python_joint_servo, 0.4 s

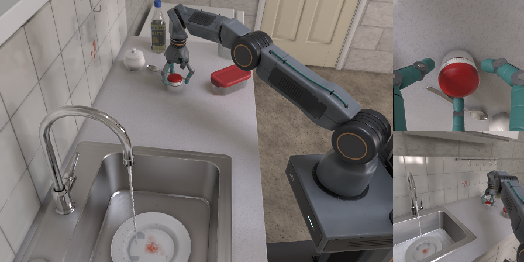R joints 50 71 27 -28 95 -58, 519 -544 54, 4 -4 -100, 94 -35 5, 74, tips 0 -47 147, 39 22 147, -38 22 147. Torso joints 561. Camera 613 648 820, -12 -75 -66, -99 11 6
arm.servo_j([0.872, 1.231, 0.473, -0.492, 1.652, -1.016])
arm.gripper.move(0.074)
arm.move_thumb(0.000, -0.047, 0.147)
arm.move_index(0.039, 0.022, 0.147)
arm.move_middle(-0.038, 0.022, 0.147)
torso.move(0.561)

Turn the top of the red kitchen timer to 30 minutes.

arm.servo_j([0.872, 1.230, 0.475, -0.492, 1.651, -1.016])
arm.gripper.move(0.040)
arm.move_thumb(0.000, -0.010, 0.135)
arm.move_index(-0.002, -0.001, 0.128)
arm.move_middle(0.002, -0.001, 0.128)
